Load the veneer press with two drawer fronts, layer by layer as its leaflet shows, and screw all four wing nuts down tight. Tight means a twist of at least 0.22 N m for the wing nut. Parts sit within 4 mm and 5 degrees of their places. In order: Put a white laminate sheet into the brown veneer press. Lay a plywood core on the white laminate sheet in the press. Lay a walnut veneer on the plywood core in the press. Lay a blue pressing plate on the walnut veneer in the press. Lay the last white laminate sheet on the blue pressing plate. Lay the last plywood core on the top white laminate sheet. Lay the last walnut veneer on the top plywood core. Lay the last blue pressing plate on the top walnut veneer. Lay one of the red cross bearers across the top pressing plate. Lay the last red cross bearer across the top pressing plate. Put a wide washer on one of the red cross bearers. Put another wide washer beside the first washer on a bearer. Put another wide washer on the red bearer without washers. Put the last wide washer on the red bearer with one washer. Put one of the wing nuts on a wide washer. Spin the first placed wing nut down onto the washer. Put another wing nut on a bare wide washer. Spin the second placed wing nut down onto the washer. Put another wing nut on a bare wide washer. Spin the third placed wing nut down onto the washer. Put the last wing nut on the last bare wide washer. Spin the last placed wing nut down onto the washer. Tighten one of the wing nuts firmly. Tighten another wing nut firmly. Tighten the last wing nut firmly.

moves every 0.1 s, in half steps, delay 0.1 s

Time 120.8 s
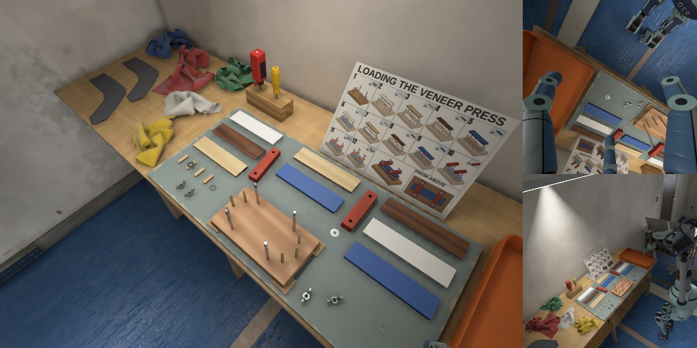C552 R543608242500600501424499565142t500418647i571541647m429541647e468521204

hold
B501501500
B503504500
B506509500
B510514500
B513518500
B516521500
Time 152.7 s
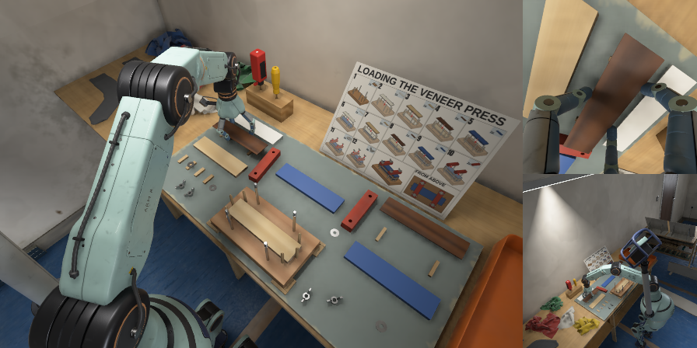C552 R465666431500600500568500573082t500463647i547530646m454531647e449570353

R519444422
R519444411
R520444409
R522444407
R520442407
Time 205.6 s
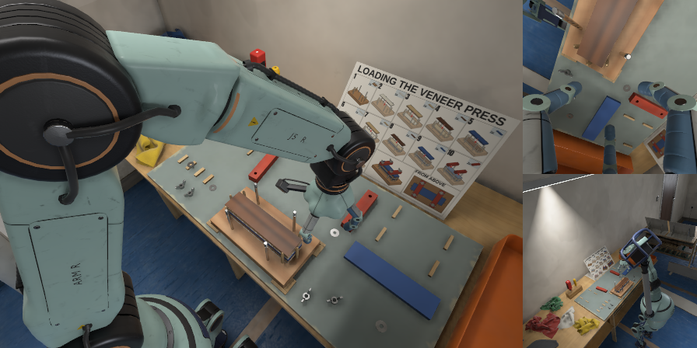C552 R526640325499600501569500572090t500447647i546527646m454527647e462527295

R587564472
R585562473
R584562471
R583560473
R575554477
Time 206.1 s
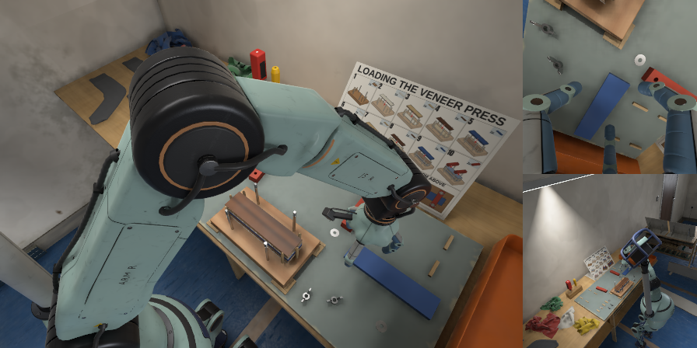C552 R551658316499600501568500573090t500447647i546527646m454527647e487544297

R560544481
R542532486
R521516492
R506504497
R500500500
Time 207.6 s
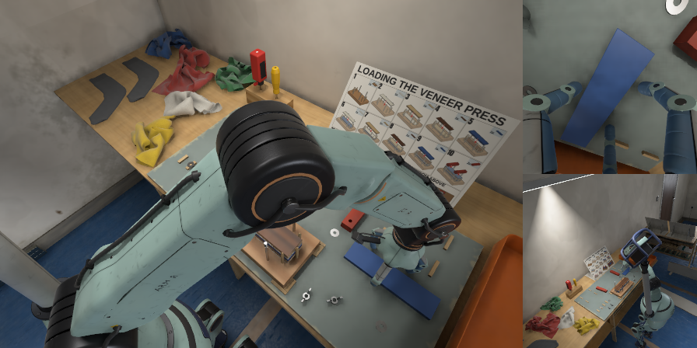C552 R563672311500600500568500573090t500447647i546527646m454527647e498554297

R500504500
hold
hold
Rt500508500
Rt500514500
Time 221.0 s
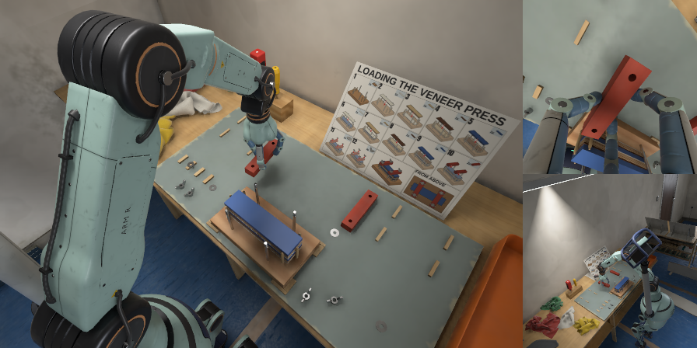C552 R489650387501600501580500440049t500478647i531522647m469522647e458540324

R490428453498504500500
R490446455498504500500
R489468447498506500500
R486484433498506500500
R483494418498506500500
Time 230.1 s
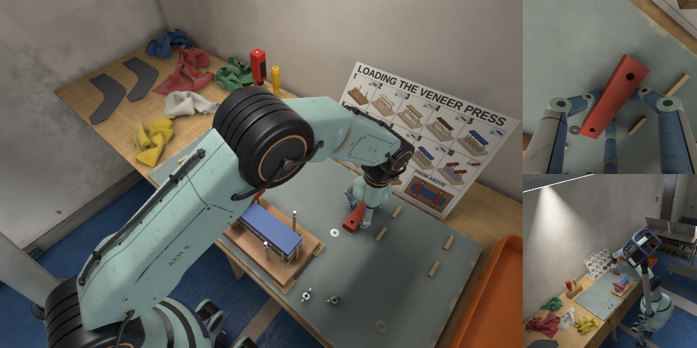C552 R558673350500600500573500431049t500475648i531520647m469520647e495562315

R500498500
R498486498
R495470497
R486456492
R473448486
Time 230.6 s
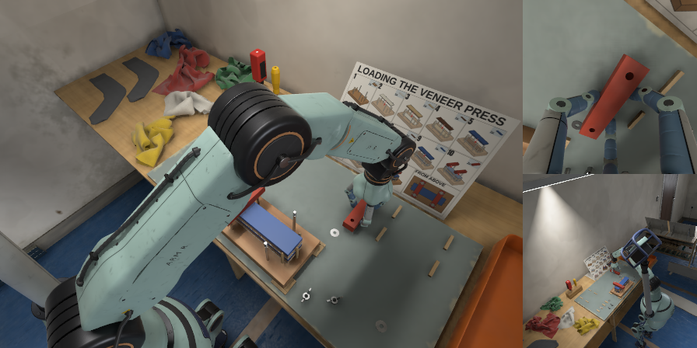C552 R556667349500600500573500431049t500475648i531519646m469520647e492558313

R453444476
R439440468
R431436466
R429436466
R427436464
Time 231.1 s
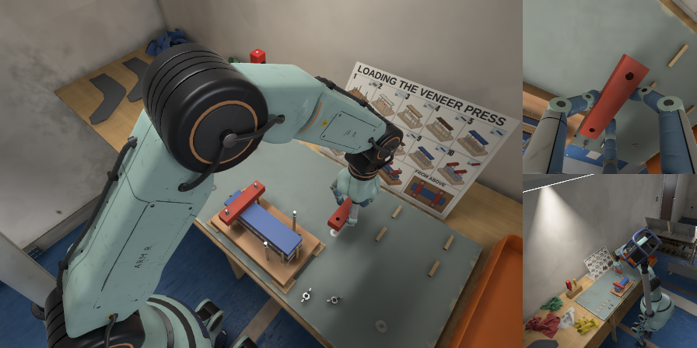C552 R543653342501600501573500431049t500475648i531519646m469520647e481543308

R426438462
R426440460
R426446462
R429458464
R431474466
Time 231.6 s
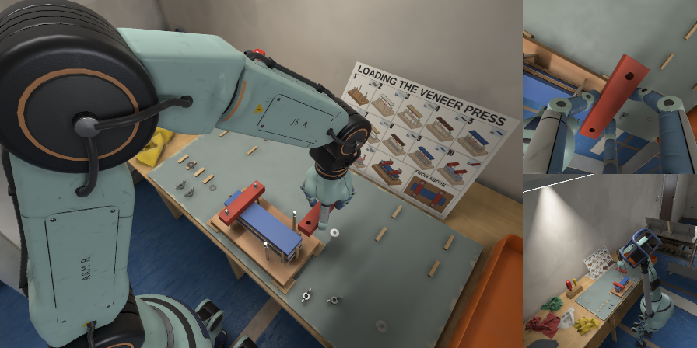C552 R523637332501600501573500431049t500475648i531519646m469520647e461528297

R429490464
R431504466
R442510472
R458510479
R478506488
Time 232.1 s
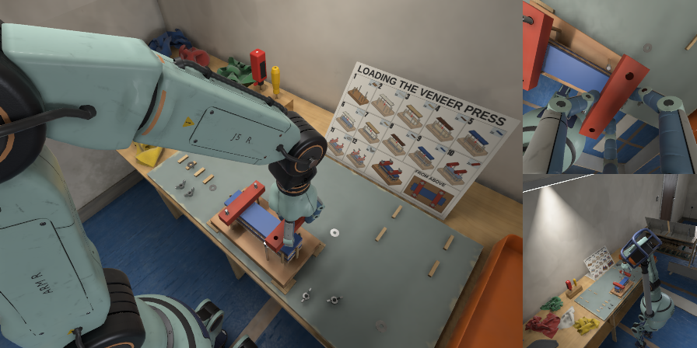C552 R505637323501600501573500431049t500475648i531519646m469520647e447521289

hold
hold
hold
hold
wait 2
R490504512
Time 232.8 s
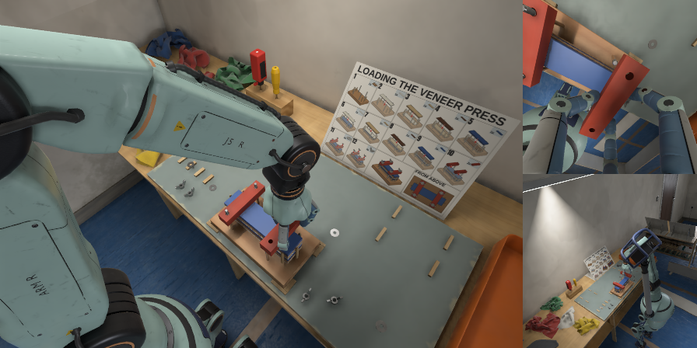C552 R504637322500600500573500431049t500475648i531519646m469520647e445521287

R479508520
R481512518
R491512508
R498510502
R500506500
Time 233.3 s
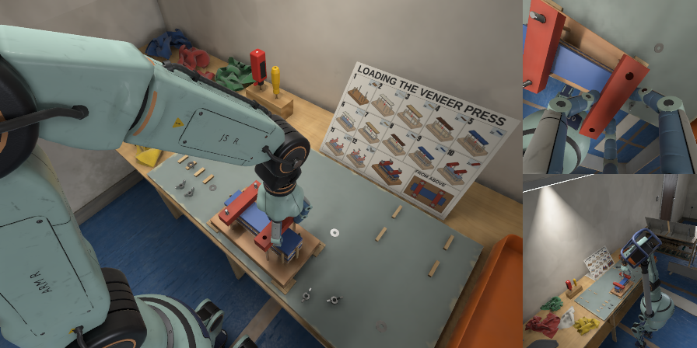C552 R500640326500600500573500431049t500475648i531519646m469520647e445521288

R500504500
R500504500
hold
hold
hold
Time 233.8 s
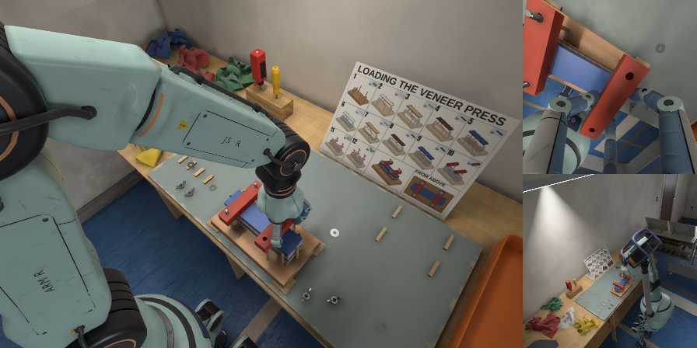C552 R500641326500600500573500431049t500475648i531519646m469520647e446521289

R500508500
R500516500
R500522500
R500526500
R500530500
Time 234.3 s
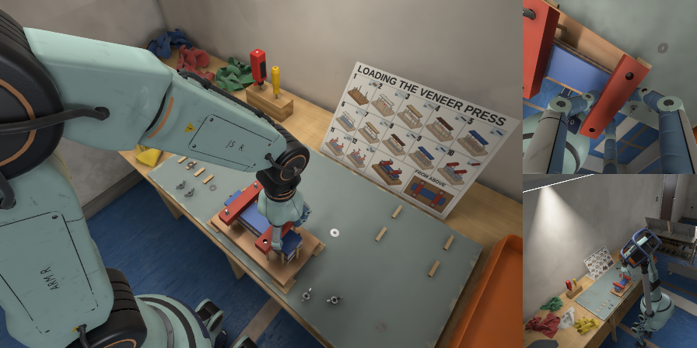C552 R500646326500600500573500431049t500475648i531519646m469520647e449522291

R500528500
R498522498
R498512500
R500504500
hold
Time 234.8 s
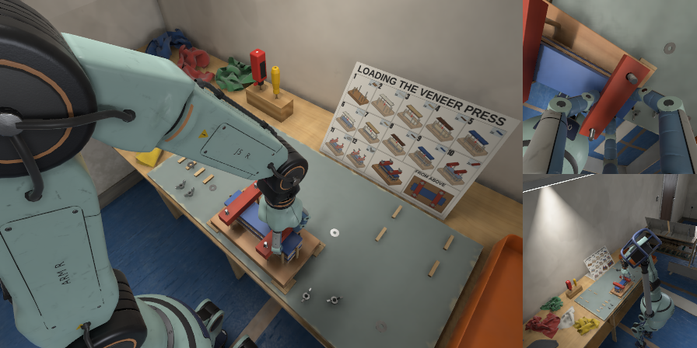C552 R500651326500600500573500431049t500475648i531519646m469520647e452523293

hold
R500500500t500503499i500498500m500498500
Rt500501500i500499500m500499500
Rt500499500i501501500m499501500
R500496500t500497500i503502500m497502500
R502482498t500495499i505503500m495503500
R502464498t500488498i506502500m494502500
R502452498t500491499i502500500m498500500
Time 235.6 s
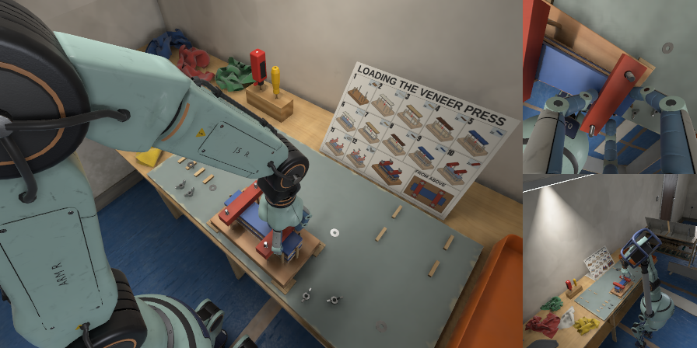C552 R501647325500600500573500431061t500468648i535522646m465522647e449522291

R500452498t500495499i498497500m502497500
R500470500t500500499i495496500m505496500
hold
Rt500501500
hold
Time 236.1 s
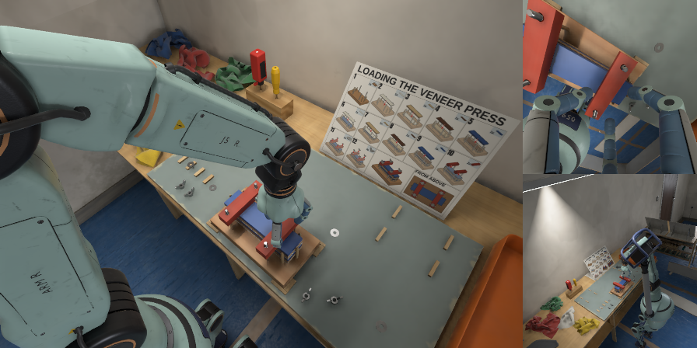C552 R501640325500600500573500431057t500464646i532518646m468519647e446521288

R500500500
Rt500493502i505503502m495503502
Rt500482504i518510504m482510504
Rt500464502i531518502m471517502
Rt500465498i531518498m471517498
Rt500477497i523513496m477513496
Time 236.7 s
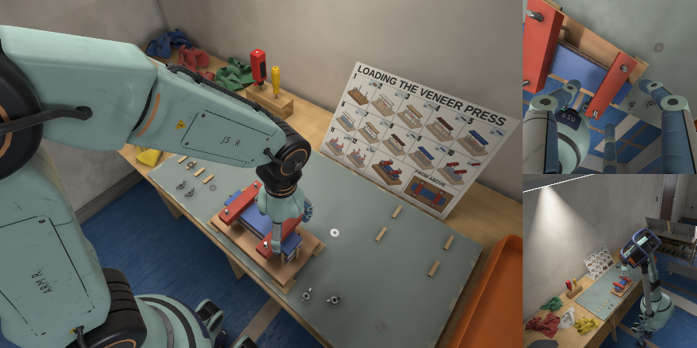C552 R501640325500600500573500431121t500430650i560534650m442534650e446521289

Rt500488497
Rt500493498
hold
hold
R528500507t500507501i495497500m505497500
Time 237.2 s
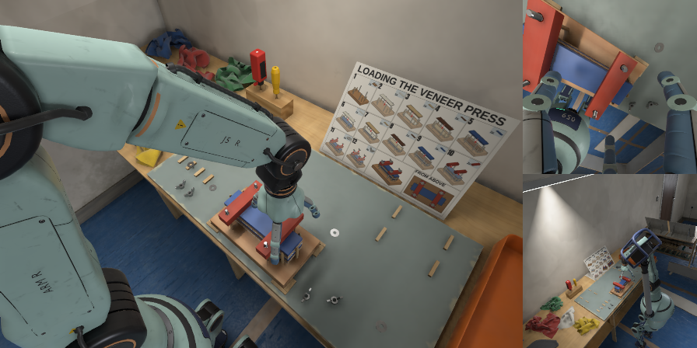C552 R501640325500600500573500431142t500417646i571541647m429541647e446521289

R556500517t500514501i490494500m510494500
R580500526i490495500m510495500
R590502529t500509499i491495499m509495499
R586504527t500505499i491495499m509495499
R575510523t500505500i491495500m509494500
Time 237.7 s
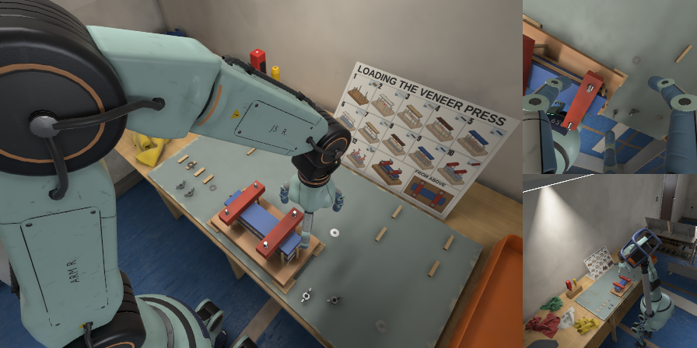C552 R519640331499600500573501431118t500432647i558533647m443533647e457525295

R554524517t500506500i490494500m510494500
R539542511t500507500i489494500m511494500
R530566509t500508500i490494500m510494500
R528586509t500508500i490494499m510494498
R526592508t500508500i490494494m510494494
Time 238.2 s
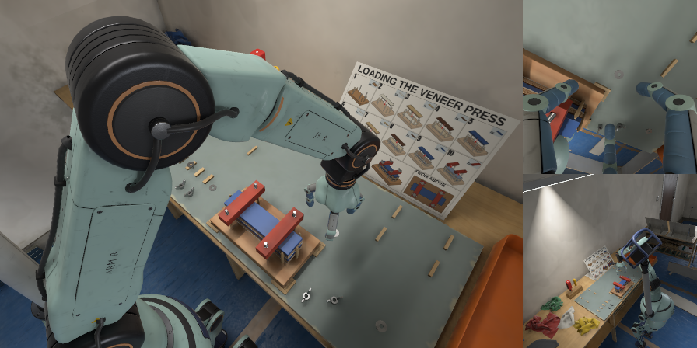C552 R531652335500600500573500431088t500443647i543525647m458524647e471534302

R526588508t500508500i490494491m510494490
R521572506t500509500i489494488m511494488
R515554503t500511495i490494492m510494492
R507528503t500512491i491495495m509495496
Rt500512488i493496498m507496499
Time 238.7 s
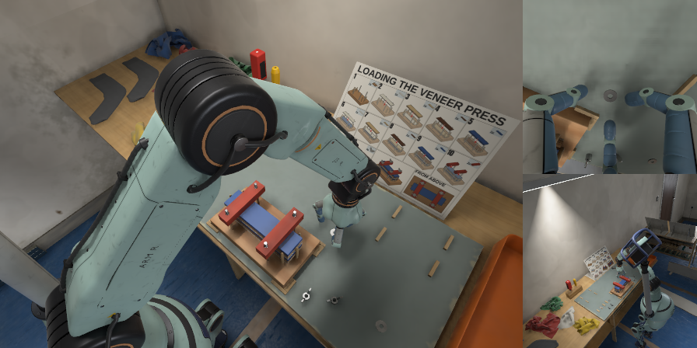C552 R537672336500600500573500431048t500460642i525514633m476514633e484546309

Rt500512490
R500500498t500509495
Rt500507498
Rt500505500
Rt500494502i498499499m502499499
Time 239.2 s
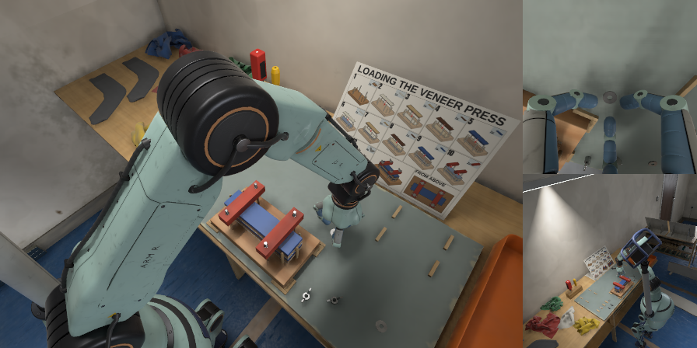C552 R537672336500600500573500431032t500474633i521512633m480512633e484546309

Rt500502500i499500500m500500499
Rm499500500
Rm499500501
hold
hold
hold
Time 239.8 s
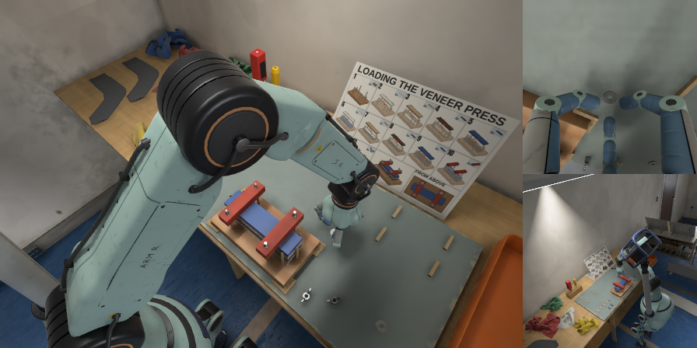C552 R537672336500600500573500431030t500476633i520512632m480511633e484546309

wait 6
R500518500
R500534500
R500532500500498500500
R500520500
R500510500500500500500
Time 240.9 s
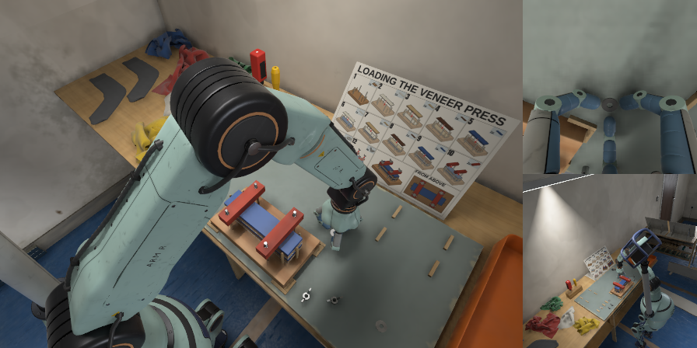C552 R537677336500600500573500432030t500476633i520512632m480511633e486549310

hold
hold
Rt500505500i496497500m505498500
hold
Ri496497500m505498500
Rt500504500i496497500m505497500
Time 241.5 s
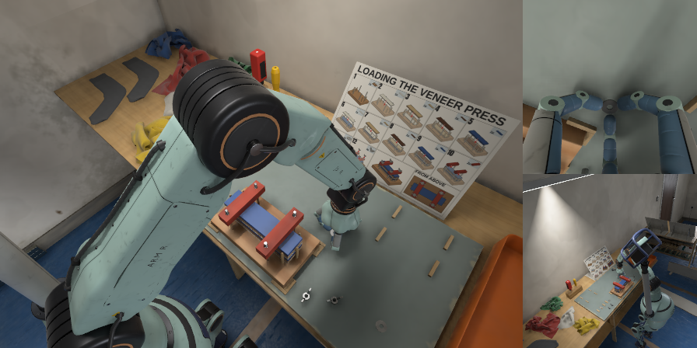C552 R537678336500600500573500432021t500481633i516509633m484509633e487549310

Ri496498500m504497500
Rt500504500i496498500m504497500
Rt500500499i498499499m502499499
Rt500502497i495498496m505497496
Rt500503497i495497496
hold
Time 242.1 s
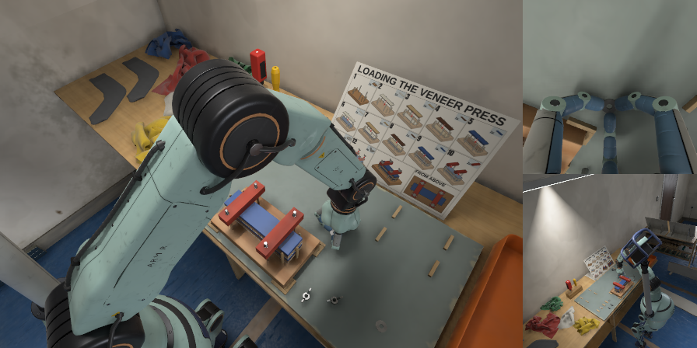C552 R537678336500600500573500432017t500482633i514508633m486508633e487549310

Rt500503498i495498497
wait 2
R500486500
R498470500
R494450499
R488434500
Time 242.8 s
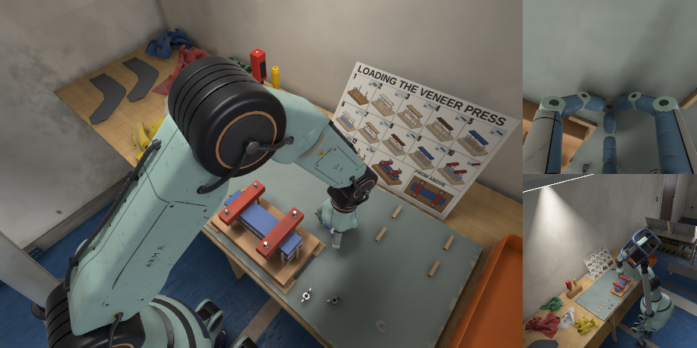C552 R537674336500600500573500432017t500482632i514508633m486508633e484546309

R480420500
R469412499
R465410500
R463412498
R457428499
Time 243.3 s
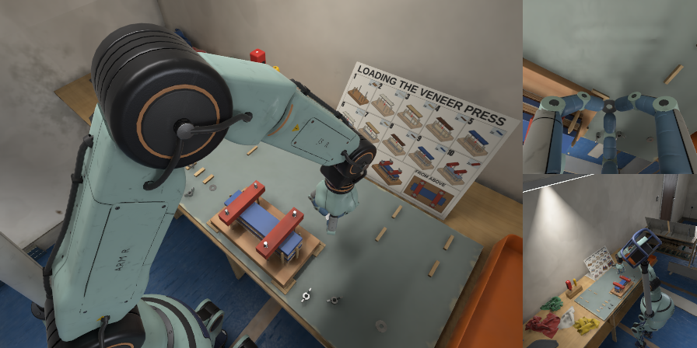C552 R531653336501600500573500432017t500482632i514508633m486508633e472535303

R447444499
R437462499
R431478498
R441488498
R453492500
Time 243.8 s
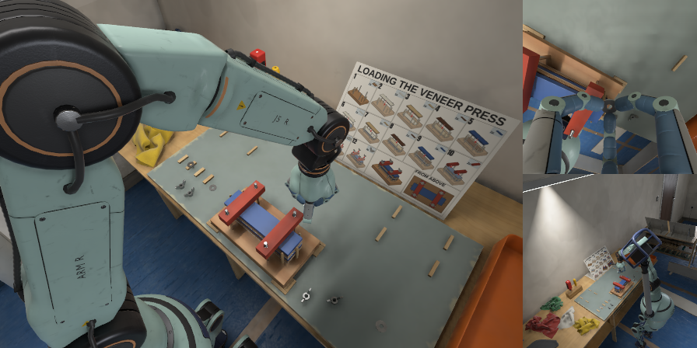C552 R515640336501600500573500432017t500482632i514508633m486508633e457526296

R474496501
hold
hold
hold
hold
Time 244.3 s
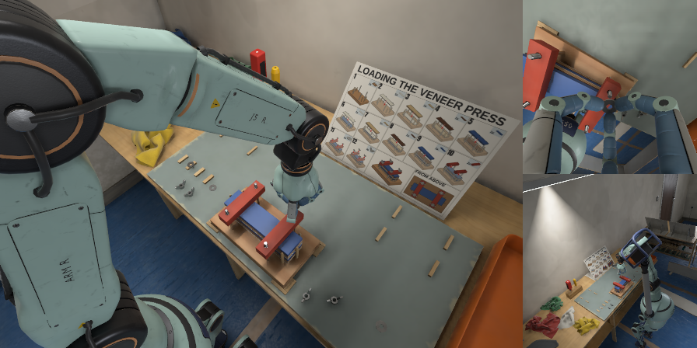C552 R509639336500600500573500432017t500482632i514508633m486508633e453524294

hold
hold
R502518498
R501534496
R500532498
R500522500
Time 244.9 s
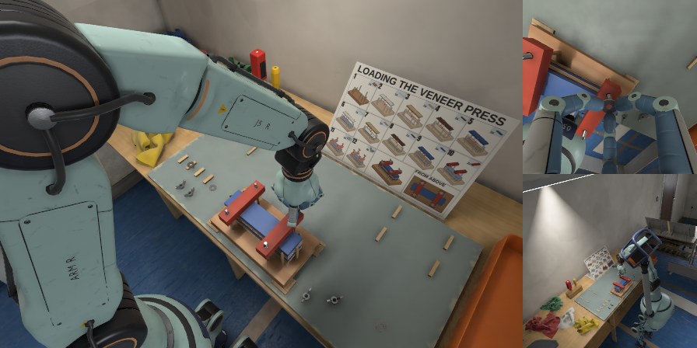C552 R509644335500600500573500432017t500482632i514508633m486508633e455525296

R500512500
R500506500
R500504500
R500504500
hold
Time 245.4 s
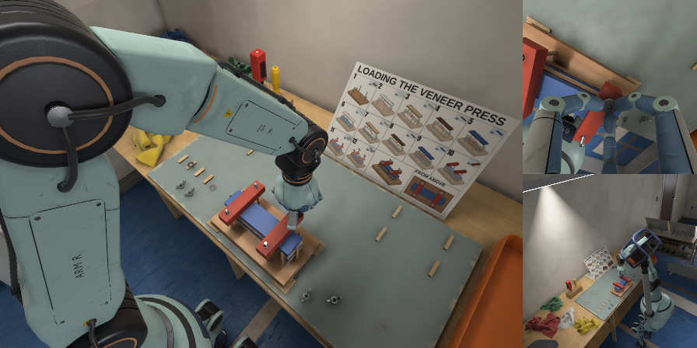C552 R509646335500600500573500432017t500482632i514508633m486508633e456526297

hold
hold
R500506500t500503499i495497497
R500510500
R500512500
R498512500
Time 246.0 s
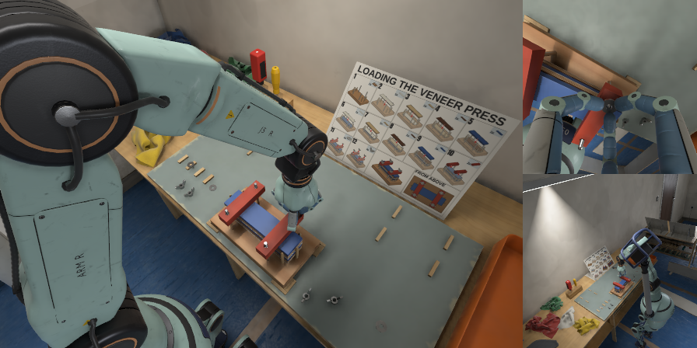C552 R509648335500600500573500432017t500482633i515508633m486508633e457526298

R498510500
R500508500
hold
hold
hold
Rt500501499i497499498m502499498
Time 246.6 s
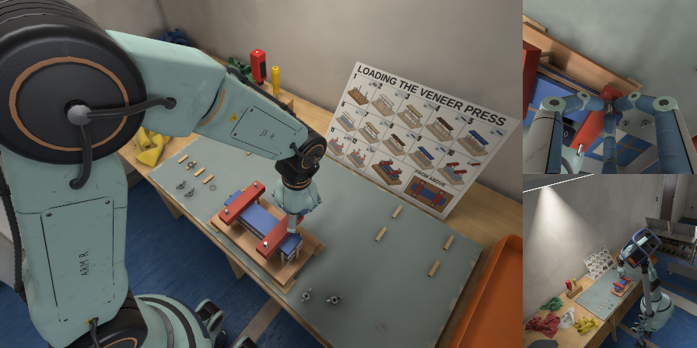C552 R509650335500600500573500432017t500482633i515508633m486508633e458527298

Rt500500499i499500500m501500500
Rt500498500i502501500m498501500
Rt500495500i504502500m496502500
Rt500495500i506504500m494504500
Rm495503500
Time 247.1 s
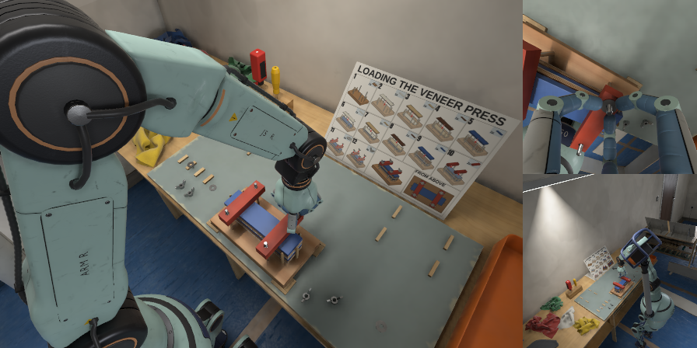C552 R509650335500600500573500432023t500479633i517509633m484509633e458527298

Rt500499500i502502500
hold
R500488500
R502466498
R505456493
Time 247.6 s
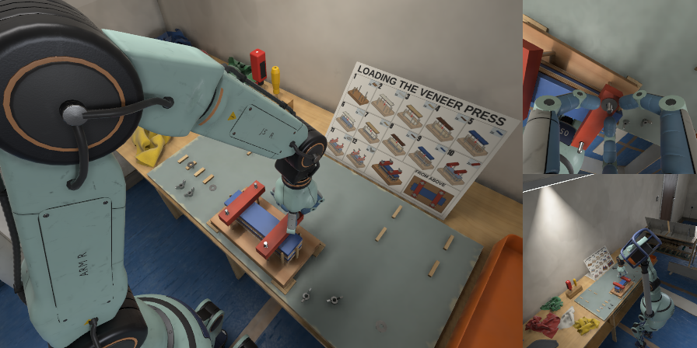C552 R509646335500600500573500432030t500477633i520511633m480511633e456526297

R510462488
R520476476
R531488460
R543500446
R552508436
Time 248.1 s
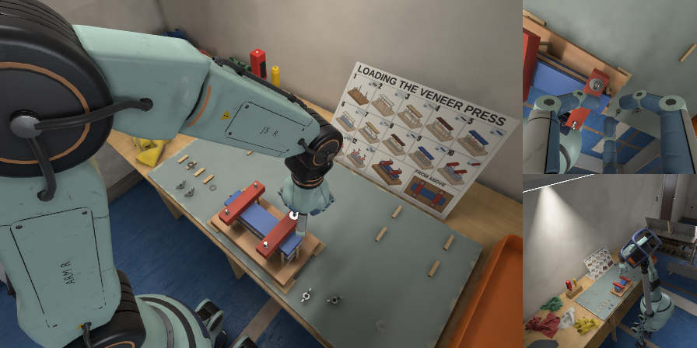C552 R514640328500600501573500432030t500477633i520511633m480512633e455524294

R557522431
R556536429
R554548429
R554552429
R554554429
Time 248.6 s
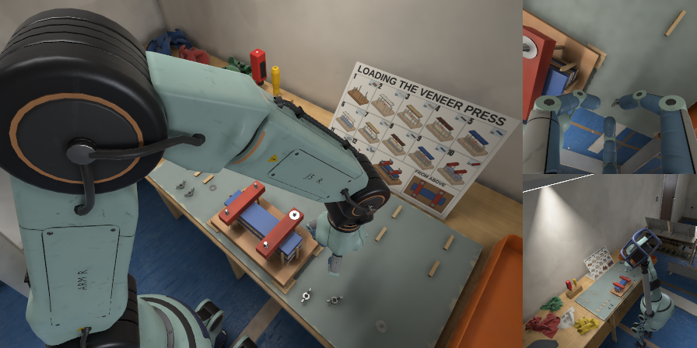C552 R529649309499600501573501432030t500477633i520511633m480511633e465528292

R555554431
R555554431
R555552431
R553550434
R548546439500500500500
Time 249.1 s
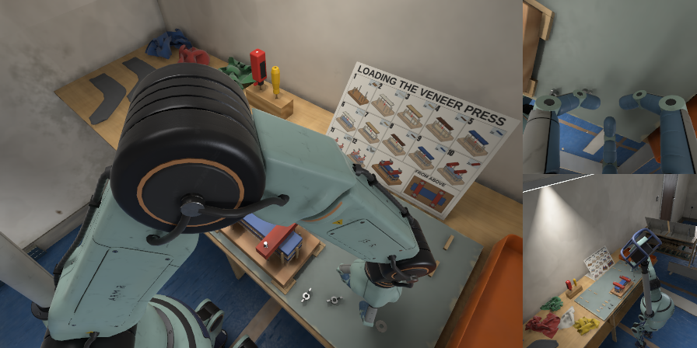C552 R544663290500600501573501432030t500477633i520511633m480511633e483537288

R540540448
R531532460
R520520476
R508506490
hold
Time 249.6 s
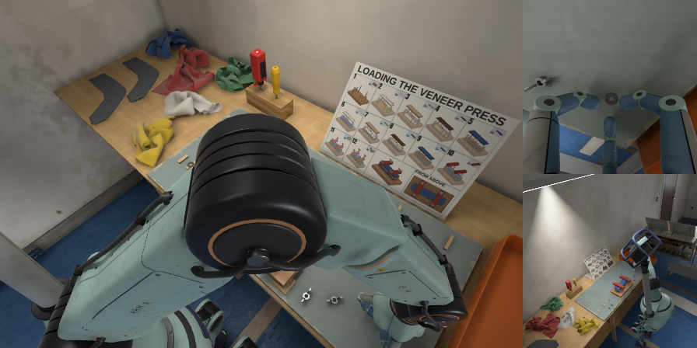C552 R553672279499600501573501432030t500477633i520511633m480511633e494546283

hold
hold
hold
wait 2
R502518498
R503534495
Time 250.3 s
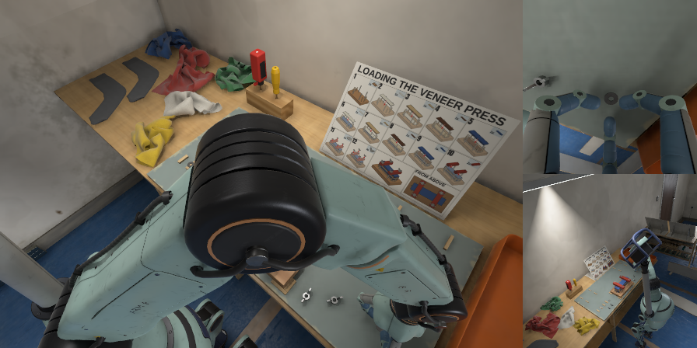C552 R553673279500600500573501432030t500477633i520511633m480511633e495547283

R504534497
R500522500
R500510500
hold
hold
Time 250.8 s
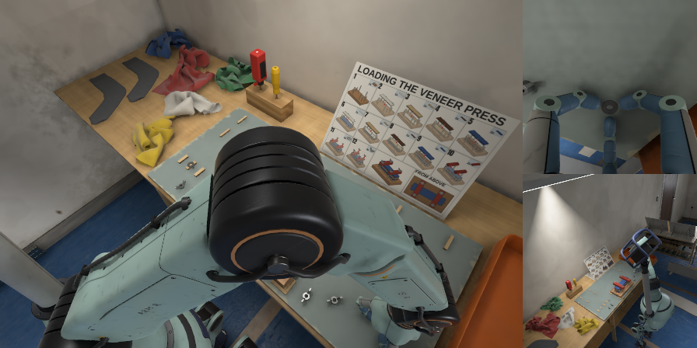C552 R554678279500600500573501432030t500477633i520511632m480511632e497550282

Rt500506500i496498500m504498500
hold
Rt500505500i496498500m504498500
Rt500503500i496498500m504498500
Rt500503500i496498500m504498500
Rt500503500i496498500m504498500
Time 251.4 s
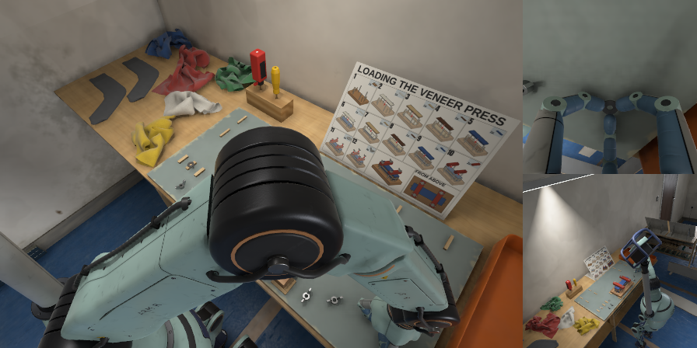C552 R554678279500600500573501432018t500483632i515509632m485509632e497550282

Rt500499500i499500500m501499500
Rt500501498i497498497m503498497
Rt500502497i495497496m505497496
Rt500503498i496498497m504498497
hold
